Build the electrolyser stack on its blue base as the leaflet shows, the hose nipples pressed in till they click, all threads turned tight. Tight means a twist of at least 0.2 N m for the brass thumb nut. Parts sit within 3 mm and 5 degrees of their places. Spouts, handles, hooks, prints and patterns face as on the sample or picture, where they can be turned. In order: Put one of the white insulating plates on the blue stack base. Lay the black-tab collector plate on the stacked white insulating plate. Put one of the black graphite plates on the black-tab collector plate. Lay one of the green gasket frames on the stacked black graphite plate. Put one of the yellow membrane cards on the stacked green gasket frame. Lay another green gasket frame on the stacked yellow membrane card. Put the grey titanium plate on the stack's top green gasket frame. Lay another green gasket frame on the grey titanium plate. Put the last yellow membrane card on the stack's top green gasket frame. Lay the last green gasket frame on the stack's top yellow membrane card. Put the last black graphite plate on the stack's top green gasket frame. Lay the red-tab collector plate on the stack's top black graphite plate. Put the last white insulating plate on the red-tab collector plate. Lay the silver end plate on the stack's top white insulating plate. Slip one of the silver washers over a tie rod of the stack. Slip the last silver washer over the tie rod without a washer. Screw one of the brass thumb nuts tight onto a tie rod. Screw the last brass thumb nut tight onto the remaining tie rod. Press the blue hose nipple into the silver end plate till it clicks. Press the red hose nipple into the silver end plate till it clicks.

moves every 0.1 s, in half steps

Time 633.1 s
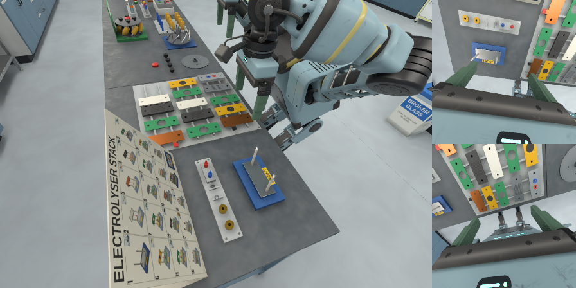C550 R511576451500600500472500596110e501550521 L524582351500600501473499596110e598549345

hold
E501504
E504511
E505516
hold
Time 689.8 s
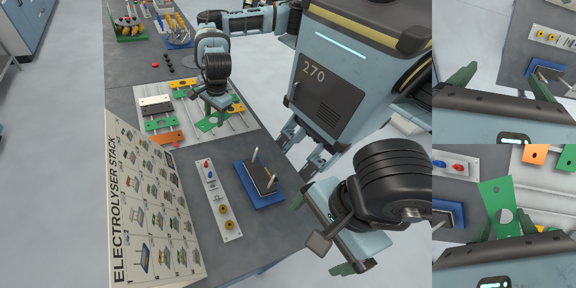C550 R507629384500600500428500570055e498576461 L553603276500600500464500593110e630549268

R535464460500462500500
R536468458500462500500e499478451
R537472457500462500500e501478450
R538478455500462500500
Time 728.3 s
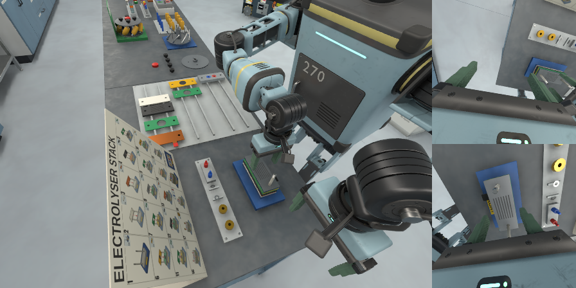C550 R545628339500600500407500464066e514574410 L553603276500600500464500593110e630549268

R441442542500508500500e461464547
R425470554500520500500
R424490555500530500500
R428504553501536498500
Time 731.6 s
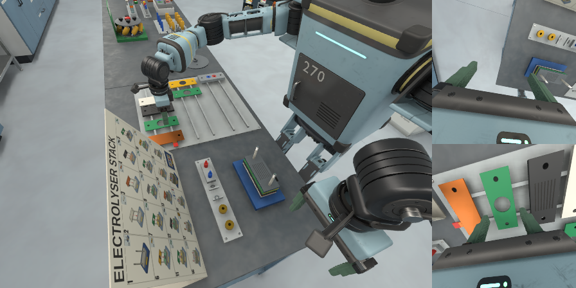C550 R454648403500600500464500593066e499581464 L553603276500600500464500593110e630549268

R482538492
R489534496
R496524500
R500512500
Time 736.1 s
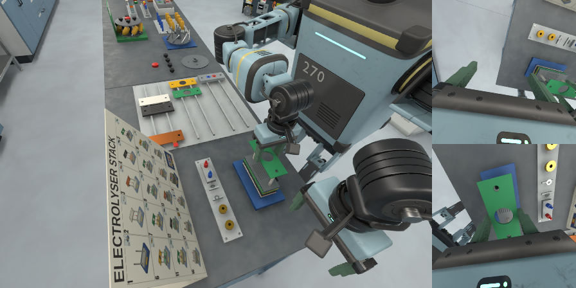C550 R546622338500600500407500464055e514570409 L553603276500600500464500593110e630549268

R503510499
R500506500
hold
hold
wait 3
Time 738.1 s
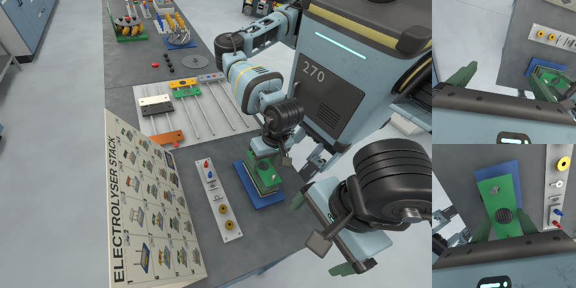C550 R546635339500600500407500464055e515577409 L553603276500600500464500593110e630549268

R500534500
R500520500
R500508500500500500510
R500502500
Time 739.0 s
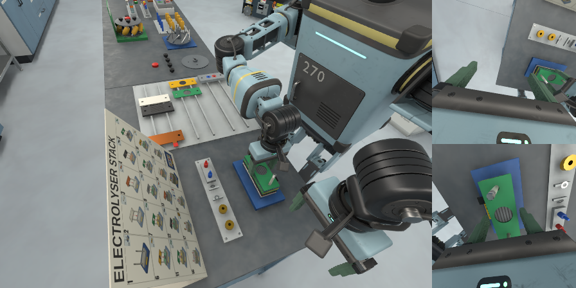C550 R546639339500600500407500464065e515579409 L553603276500600500464500593110e630549268

R500464500
R499438502
R495422509
R481428537500502500500
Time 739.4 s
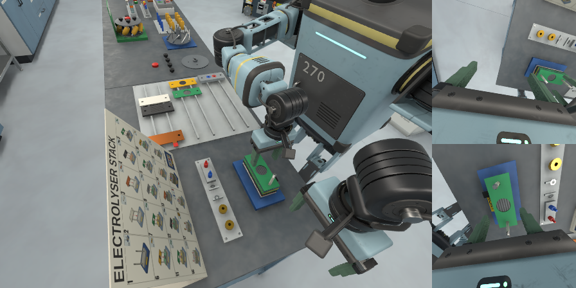C550 R545625340500600500407500464065e514573410 L553603276500600500464500593110e630549268

R465448565500506500500
R452476586500512500500e451484580
R448494593500520500500
R449506595501526498500
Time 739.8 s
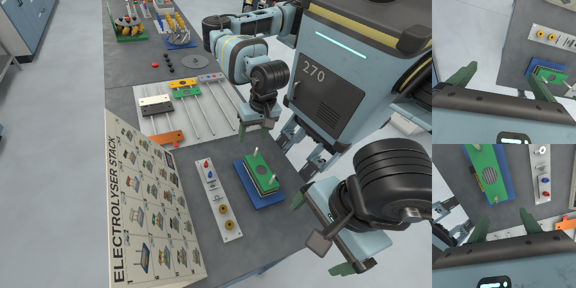C550 R535621358500600499403500475065e504570426 L553603276500600500464500593110e630549268

R450512594501532498500
R450514594502534501500
R450516594502534501500
R449518595500534500500e486504608
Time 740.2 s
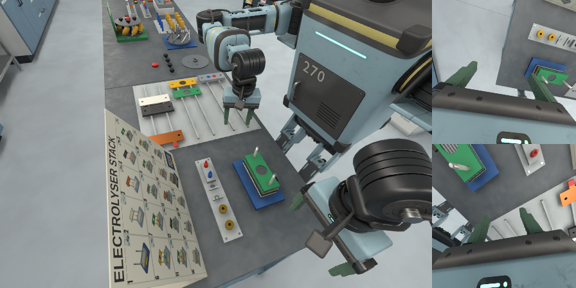C550 R524624378500600500400500499065e498573448 L553603276500600500464500593110e630549268

R447522594501534498500
R448520593501534498500
R449520591500534500500
R450520594502534501500
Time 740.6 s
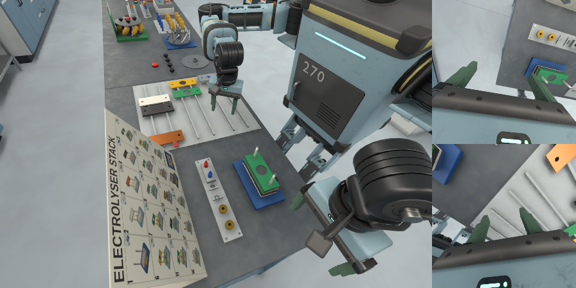C550 R513628398500600499403500525065e498574472 L553603276500600500464500593110e630549268

R449522595502534501500
R447520594500534500500e530494600
R450520594500534500500e535490595
R450520594500534500500e539490588
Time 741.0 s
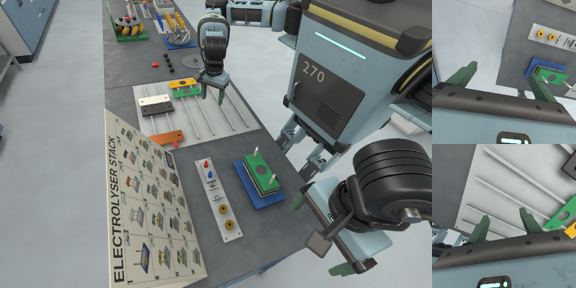C550 R502632419500600500412500548065e505573493 L553603276500600500464500593110e630549268

R448520593500534500500
R450522594500534500500
R448520593502534501500
R447520594502534501500
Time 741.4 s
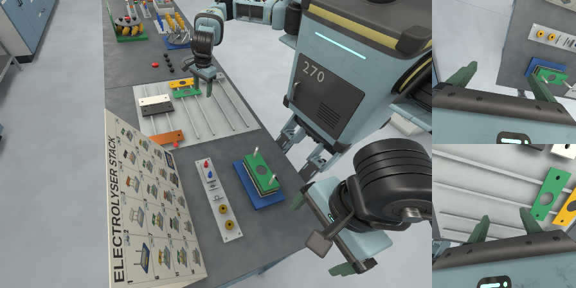C550 R491637439500600500427500569065e514572510 L553603276500600500464500593110e630549268

R450520594500534500500
R450520594500534500500
R450520594500534500500
R450520594500534500500
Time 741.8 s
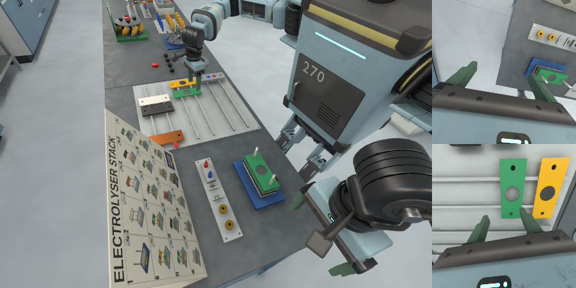C550 R481641459500600500447500585065e523570520 L553603276500600500464500593110e630549268

R448520593500530500500
R451520587500524500500
R455516581502516501500
R468512563
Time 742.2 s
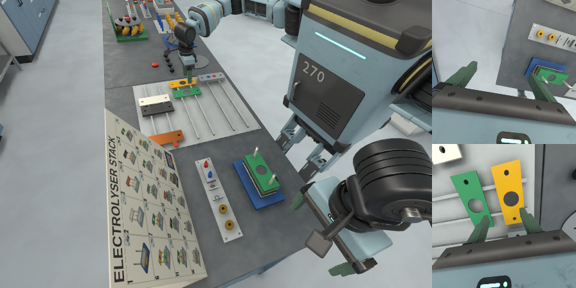C550 R471645477500600500461500592065e527568524 L553603276500600500464500593110e630549268

R479508541
R489504519499500502500
hold
hold
hold
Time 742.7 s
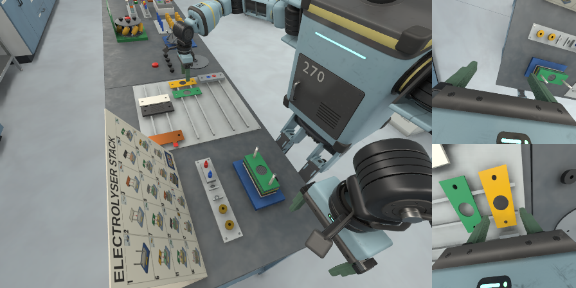C550 R469646480500600500461500592065e528568525 L553603276500600500464500593110e630549268

hold
R491510495
R484520491
R484532488
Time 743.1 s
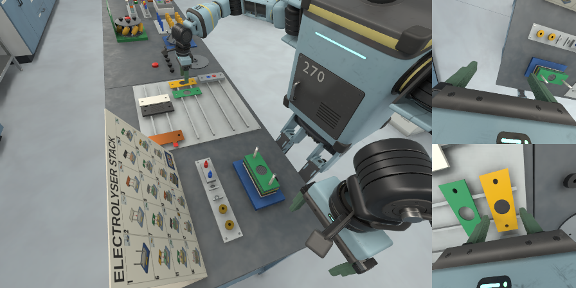C550 R467649479500600500461500592065e526569523 L553603276500600500464500593110e630549268

R484538491
R490534494e482506483
R497522498500502500500
R498508499
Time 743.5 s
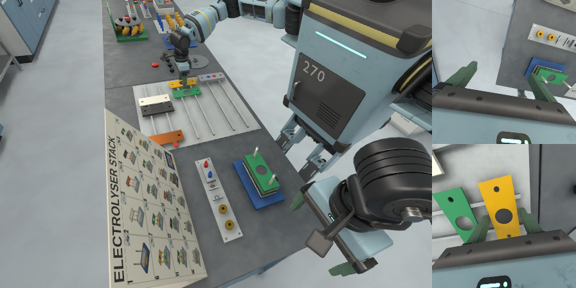C550 R465655478500600500462500592065e523571520 L553603276500600500464500593110e630549268

R502506501
hold
R500500500500500500487
hold
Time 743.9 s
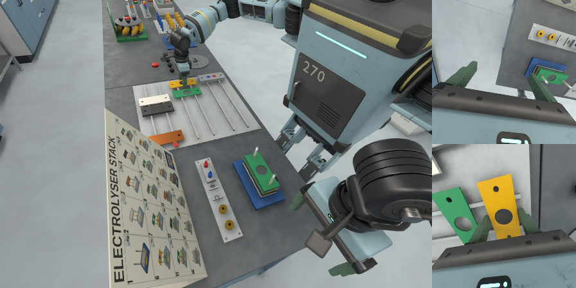C550 R465655478500600500462500593056e523571520 L553603276500600500464500593110e630549268

hold
hold
R500498500
R500486500
R501470498
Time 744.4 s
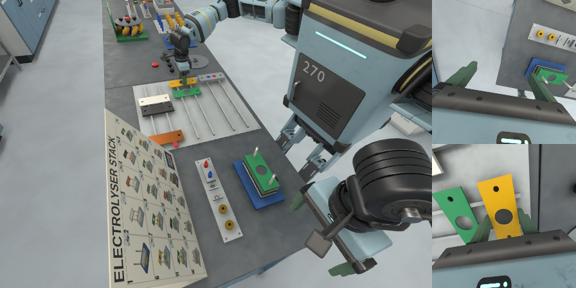C550 R465653478500600500462500593055e523571520 L553603276500600500464500593110e630549268

R505448491500498500500
R515432479500496500500
R530438448500488500500
R546458420501480498500
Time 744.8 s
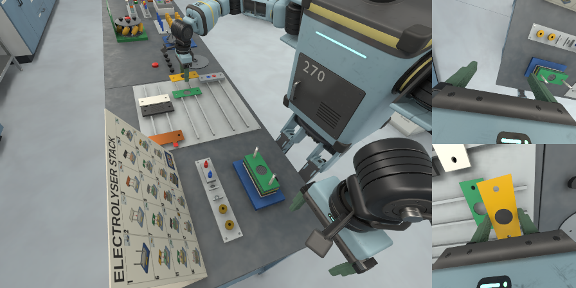C550 R470641470500600500456500590055e525568522 L553603276500600500464500593110e630549268

R554472404500474500500
R555476402500468500500
R555476402500466500500
R556476403501466498500
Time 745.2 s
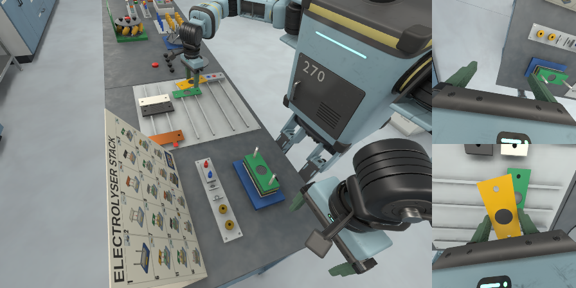C550 R482636450499600500437499578055e520570517 L553603276500600500464500593110e630549268

R556478403501466498500e459502455
R555478402498464499500
R555476402498464499500
R556474403500466500500
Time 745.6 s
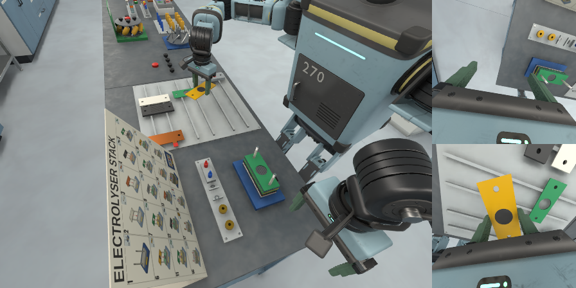C550 R493631429500600500419500558055e511571506 L553603276500600500464500593110e630550268

R555478405500466500500
R555478405500464500500
R556476403500464500500e461498408
R556476403499466497500e465494401
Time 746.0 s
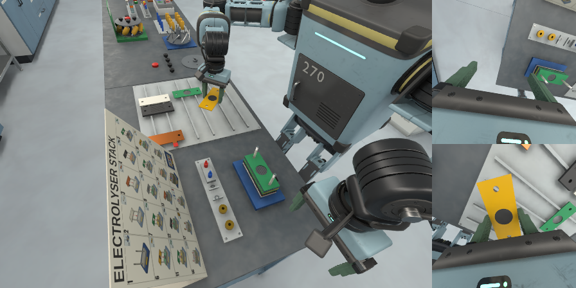C550 R505626409499600500406499535055e502572488 L553603276500600500464500593110e630549268

R556476403499466497500e471494398
R556478403500466500500
R555478402499466502500
R555482405500466500500
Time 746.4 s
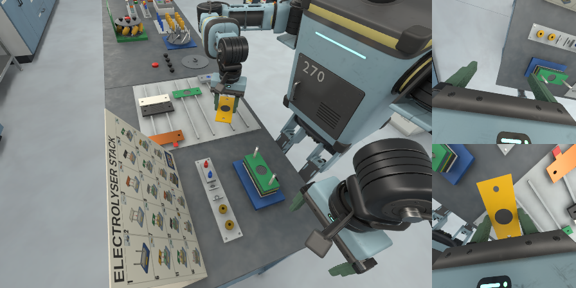C550 R517621388500600500401500511055e497571465 L553603276500600500464500593110e630549268

R556484403498464499500
R556488403498464499500
R557492401500466500500e517490387
R557496401500466500500e525488390
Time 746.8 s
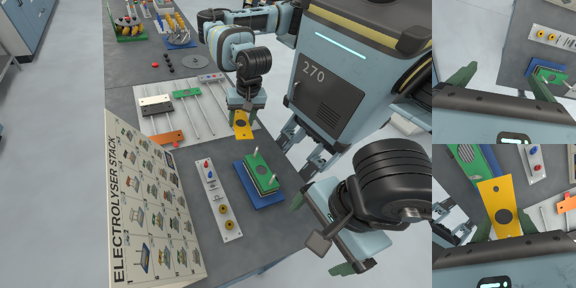C550 R529619367500600500401500484055e499570441 L553603276500600500464500593110e630549268

R557498401500468500500
R555498405499470502500
R550500414497478501500
R544500424498486499500
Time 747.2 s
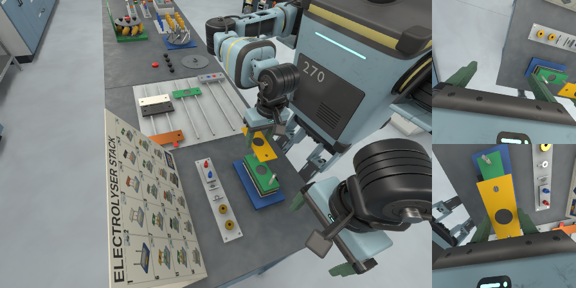C550 R541619347500600500406500466055e507569419 L553603276500600500464500593110e630549268

R532504440
R523508456
R515514474
R509516484
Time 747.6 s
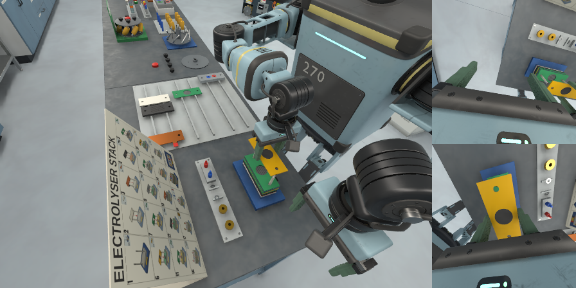C550 R546621339500600500407500464055e514570410 L553603276500600500464500593110e630549268

R504516493
R501514498
R500508500
hold
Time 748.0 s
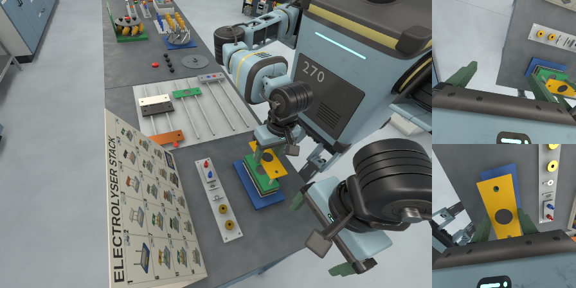C550 R546623338500600500407500464055e514571409 L553603276500600500464500593110e630549268

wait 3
R500502500
R498508499
R498512499
R500512500
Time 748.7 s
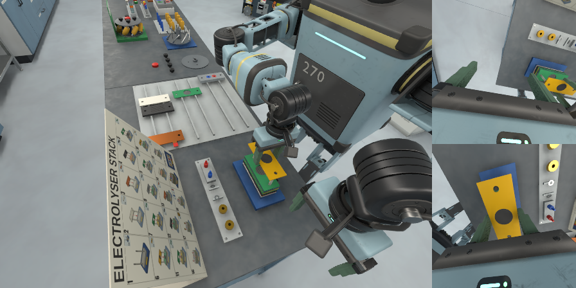C550 R546625338500600500407500464055e514572409 L553603276500600500464500593110e630549268

R500508500
hold
hold
hold
R500514500
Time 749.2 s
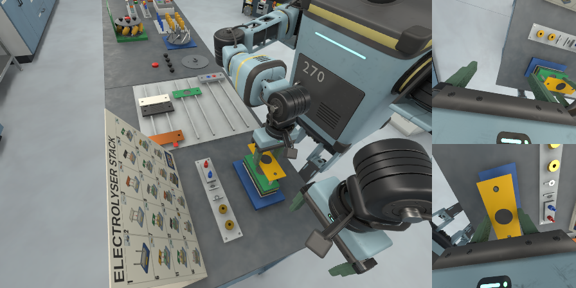C550 R546626338500600500407500464055e514573409 L553603276500600500464500593110e630549268

R502528501e502508501
R501542503e502514501
R499546502
R500544500
